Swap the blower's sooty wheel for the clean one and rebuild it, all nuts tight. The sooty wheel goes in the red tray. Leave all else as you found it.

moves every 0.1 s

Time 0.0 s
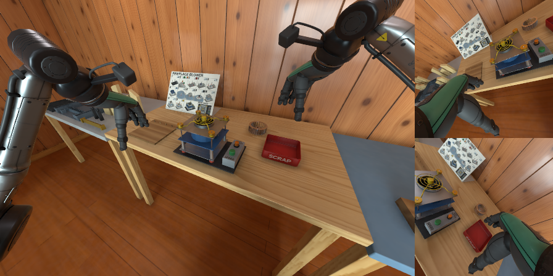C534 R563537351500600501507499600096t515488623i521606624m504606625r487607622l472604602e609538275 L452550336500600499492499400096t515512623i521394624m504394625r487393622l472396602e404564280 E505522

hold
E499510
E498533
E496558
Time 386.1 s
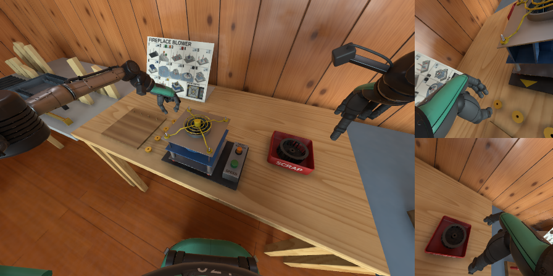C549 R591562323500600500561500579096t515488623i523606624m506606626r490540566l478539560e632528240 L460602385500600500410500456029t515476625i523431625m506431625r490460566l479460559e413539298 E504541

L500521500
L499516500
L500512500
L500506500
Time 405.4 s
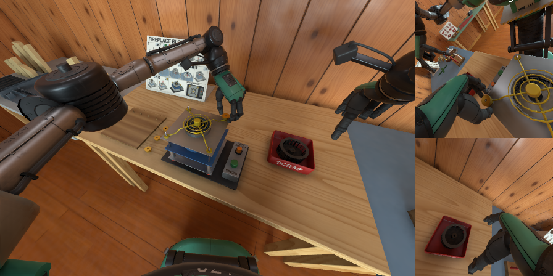C549 R591561323500600500561500579096t515488623i523606624m506606626r490540566l478539560e632528240 L520578349499600501426499568032t515477625i524429625m506430626r490458559l478459552e452533308 E504541

L498498500499445498500r500501506l501501503
L500498499500444498500l501502505
L501498499500445498500r500501505l501501504e452484488
L501498499500448498500e466470488
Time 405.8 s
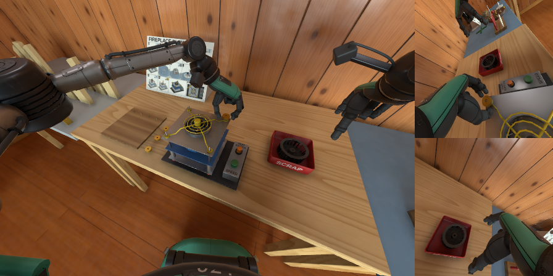C549 R591562323500600500561500579096t515488623i523606624m506606626r490540566l478539560e632528240 L520578349499600500400499492033t515478624i524429625m506429626r490460565l479461558e427530305 E504541

L500499499500453498500
L500499500500457499500r500500501l500500501
L500500500500458499500
L501499500500458499500e505489500
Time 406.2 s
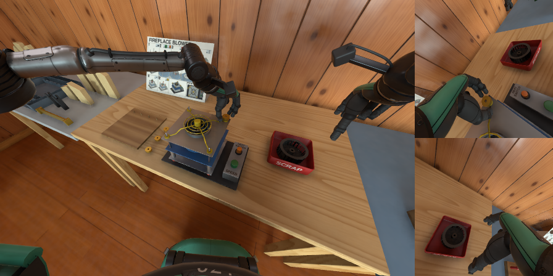C549 R591562323500600500562500579096t515488623i523606624m506606626r490540566l478539560e632528240 L519579349500600500425500433033t515478624i524429625m506429626r490460566l479461559e422518302 E504541

L500499500500456500500
L500499500500450500500
L501499500500445500500e538488508
L501500500500443500500
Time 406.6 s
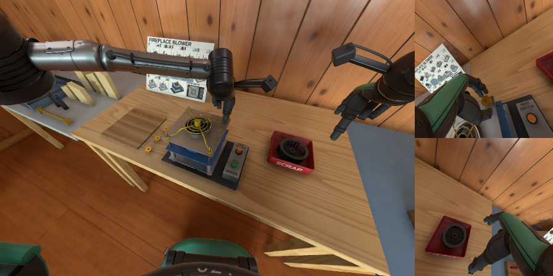C549 R591562323500600500561500579096t515488623i523606624m506606626r490540566l478539560e632528240 L520579349501600499491499400033t515478624i524429625m506429626r490460566l479461559e432515304 E504541

L501499501500442500500e552496507
L500500500499442501500
L500499500499442501500e555507502
L500499499499443501500
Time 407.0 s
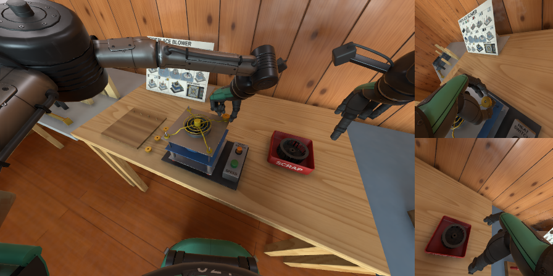C549 R591562323500600500562500579096t515488623i523606624m506606626r490540566l478539560e632528240 L519578349502600500561499421033t515478624i524429625m506429626r490460566l479461559e453515306 E504541

L500500499499443501500e548523497
L500501499499442501500e549519492
L500501498499449500500e545503488
L500499498500472500500
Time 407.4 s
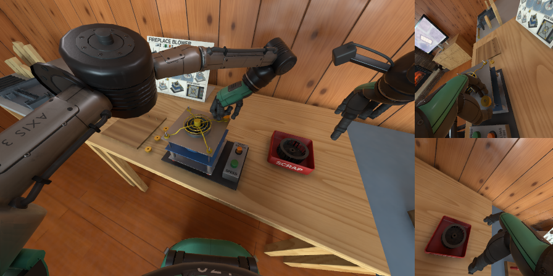C549 R591562323500600500562500579096t515488623i523606624m506606626r490540566l478539560e632528240 L519578349500600500600500496033t515478624i524429625m506429626r490460566l479461559e473521303 E504541

L500498499500491500500
hold
hold
L500500500500501500500t500496500i500503501m500504500
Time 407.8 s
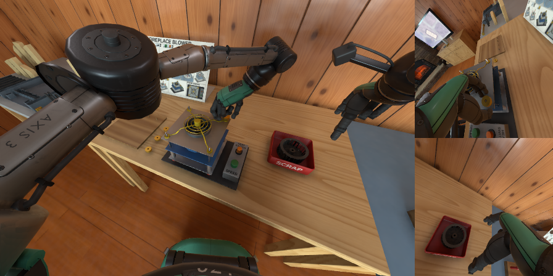C549 R591562323500600500561500579096t515488623i523606624m506606626r490540566l478539560e632528240 L520578349500600500600500499033t515478624i524429625m506429626r490460566l479461559e475521303 E504541

Lt500494500i500504501m500506500
L500499500i500505500
L499499500500501500500t500495500i500507500m500506500
L499499500500502500500t500495500i500507500m500506500
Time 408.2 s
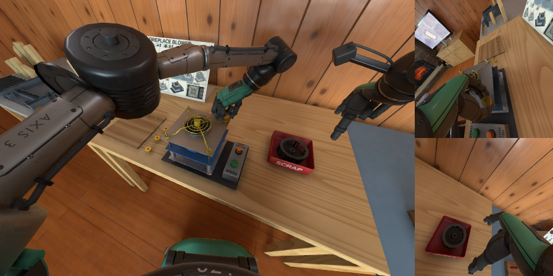C549 R591562323500600500561500579096t515488623i523606624m506606626r490540566l478539560e632528240 L519578349500600500600500498021t515472625i524436626m506436626r490460566l479461559e475521303 E504541

L500500500500503500500t500500499i500506500m500506500
L500500500500509500500t500495499i499503499m500502499
L501500500500518500500t501488497i498505498m500504497r500500498l500499498e486500505
L501500500500534500500t502482495i498508497m500506496r500500497l501500497e472502509
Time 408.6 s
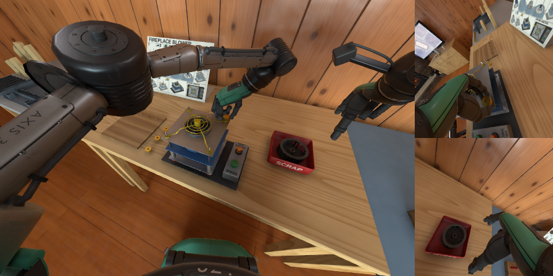C549 R591562323500600500561500579096t515488623i523606624m506606626r490540566l478539560e632528240 L519578349500600500597500477019t515471624i524436626m506437626r490460565l478461558e471520304 E504541

L500500501500549500500t501482494m500508496l501499497
L500499501501556500500t501484495i499510497r500500497l501499497
L500499500501556501500r500500497
L500499501500556501500l500500498
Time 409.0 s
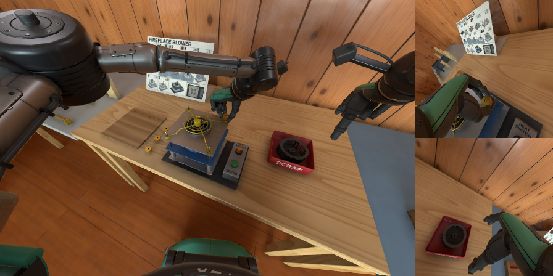C549 R591562323500600500561500579096t515488623i523606624m506606626r490540566l478539560e632528240 L520579349500600500550500413018t515470624i524437626m506438625r490460561l479460555e453518307 E504541

L500499501500557500500r500500497l500500498
L500499500500557500500
L500499500500556500500t502483495m500507497r500499497l500499498e453505492
L500499501500553500500
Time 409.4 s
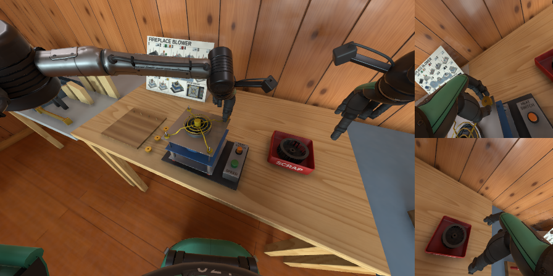C549 R591562323500600500561500579096t515488623i523606624m506606626r490540566l478539560e632528240 L520578349499600499468499405018t515471624i524437626m506438625r490459558l478459553e431518305 E504541

L500499500500550499500
L500499500500548499500t502483495r500499498l500499499e478512494
L499499501500545499500
L499499501500544500500
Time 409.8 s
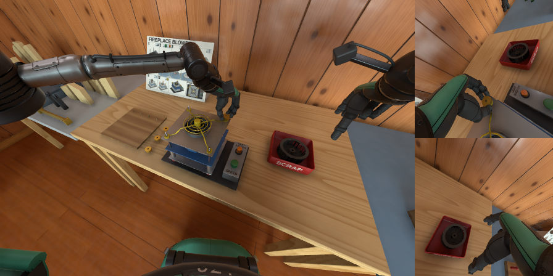C549 R591562323500600500561500579096t515488623i523606624m506606626r490540566l478539560e632528240 L519578349499600500414499449018t516470624i525437626m506438625r490458556l478458551e422523302 E504541

L500500501500544500500e506519504
L500500501500545500500
L500500501499548500500e527517509
L499500501499553501500
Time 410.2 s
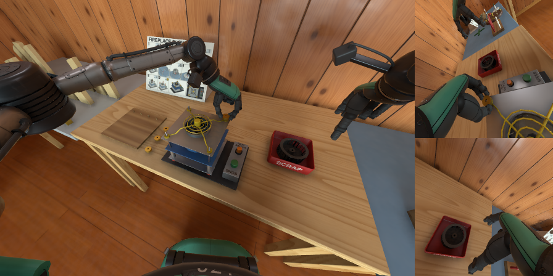C549 R591562323500600500561500579096t515488623i523606624m506606626r490540566l478539560e632528240 L519578349500600501401499516018t517470624i525436626m506438625r490458556l478458551e428531305 E504541

L500500500499556501500
L500501500499557501500t499485495i497512496r500499499
L500501499499550501500e564495502
L499501499499539501500
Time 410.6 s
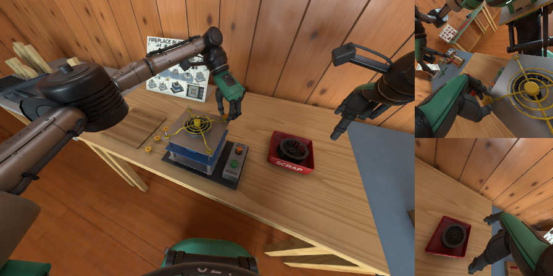C549 R591562323500600500562500579096t515488623i523606624m506606626r490540566l478539560e632528240 L520578349501600501441500581018t517470624i524436626m506438625r490457556l478458551e452533308 E504541

L499501500499532502500
L499501500499529502500
L499500499499520502500
L499500499500509501500t498486495
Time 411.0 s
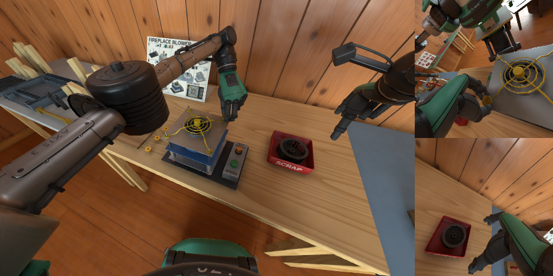C549 R591562323500600500561500579096t515488623i523606624m506606626r490540566l478539560e632528241 L520578349501600500471500596018t516470624i524436626m506438625r490457556l478458551e474531304 E504541

L498500500500502501500
L498500500
hold
Lt501487497i499510497m500507498
Lt501494499i500504499m500503499
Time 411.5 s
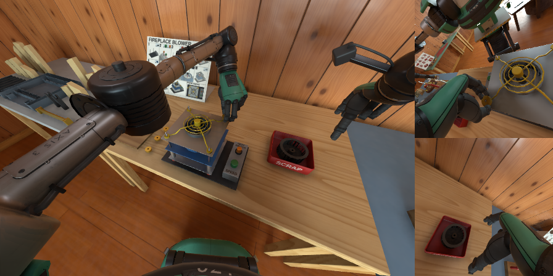C549 R591562323500600500561500579096t515488623i523606624m506606626r490540566l478539560e632528240 L519578349501600500473500596018t514470624i524436626m506437625r490457556l478458551e475531304 E504541

Lt501500500i500499500m500499500
L499500500500499500500t500501500
L499500500500497500500t500502500i499498500m500499500
L499501500499492500500t500502500i499498500m500498500
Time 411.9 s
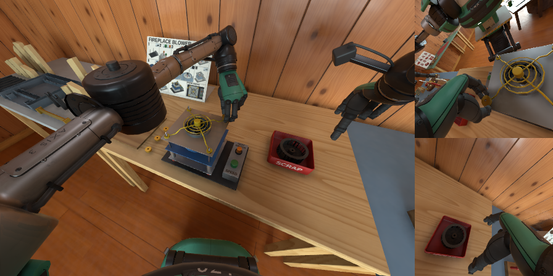C549 R591562323500600500561500579096t515488623i523606624m506606626r490540566l478539560e632528240 L519578349501600500471500596022t514471624i524434626m506435625r490457556l478458551e472531305 E504541

L500501500499486500500t500504500i500496500m500496500
L500500500500474500500t500504500i500495500m500494500r500502504l501502502e454504511
L499499500500461500500t501504500i500497500r500501503l500501503
L498498499499453499500r500502507l500502505e431505504
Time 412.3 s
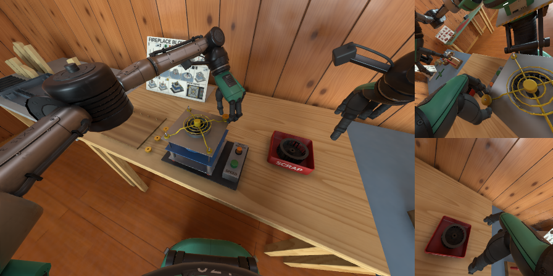C549 R591562323500600500561500579096t515488623i523606624m506606626r490540566l478539560e632528240 L519579349499600501431499573032t515476624i524429626m506429625r490459559l478459554e454533308 E504541

L499498499499447498500r500501504l500501503
L500499499500444498500l500500502e437497492
L501499499500444498500r500500502l501500502
L501498499500447498500e462477489
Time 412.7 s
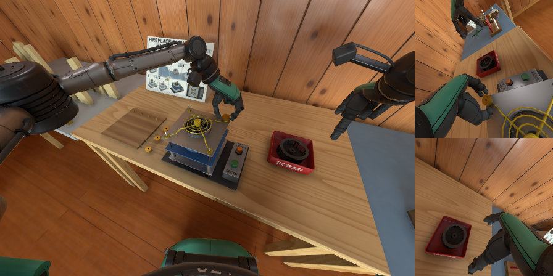C549 R591562323500600500561500579096t515488623i523606624m506606626r490540566l478539560e632528240 L519579349499600500400499500033t515477624i523429626m506429625r490460563l478460557e429531305 E504541

L501498499500452498500r500500502l500500502
L500499499500456498500r500500502l500500502
L500499499500458499500r500500502e496471494
L501499499500458499500e503481498
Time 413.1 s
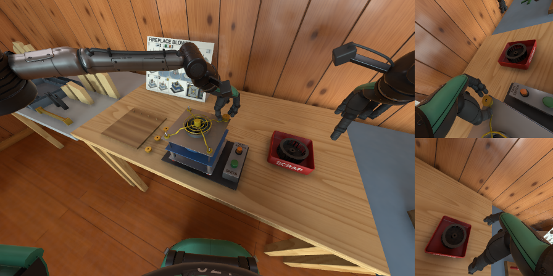C549 R591562323500600500561500579096t515488623i523606624m506606626r490540566l478539560e632528240 L519578349500600500421500438033t515477624i523429626m506429625r490460566l478460559e422519302 E504541

L501499499500457499500
L501500500499453500500l500501500
L501499501499447500500
L501500500500443500500
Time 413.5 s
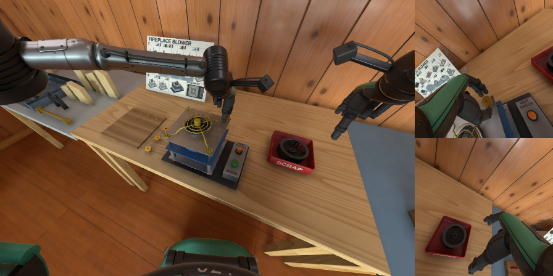C549 R591561323500600500561500579096t515488623i523606624m506606626r490540566l478539560e632528240 L519578349501600499483499402033t515477624i523429626m506429625r490460566l478461559e430515304 E504541

L501500500500442501500e551495508
L501500500500442501500
L500500500500442501500e555505503
L500501499499443501500
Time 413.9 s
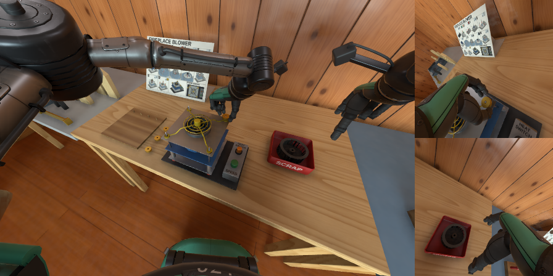C549 R591562323500600500562500579096t515488623i523606624m506606626r490540566l478539560e632528240 L519578349501600501563500422033t515477624i523429626m506429625r490460566l478461559e451515306 E504541

L501500498499443500500
L500500498498442500500
L499501498498444501500e547510488
L500501498499462501500e535499488
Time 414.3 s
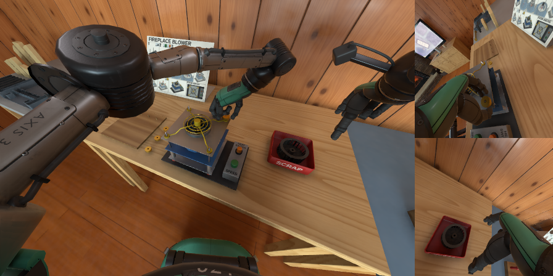C549 R591562323500600500562500579096t515488623i523606624m506606626r490540566l478539560e632528240 L519579349500600500600500493033t515477624i523429626m506429625r490460566l478461559e471521304 E504541

L501498499
L500499499500498500500
hold
Li500503500m500502500
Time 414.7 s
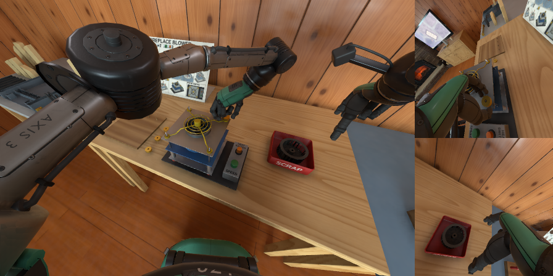C549 R591562323500600500561500579096t515488623i523606624m506606626r490540566l478539560e632528240 L520579349500600500600500499033t515477624i523429626m506429625r490460566l478461559e476521303 E504541

L500500500t500496501i500507500m500505500
Lm500505500
Lt500496500i500507499m500505500
Lt500494500i500507500m500505500
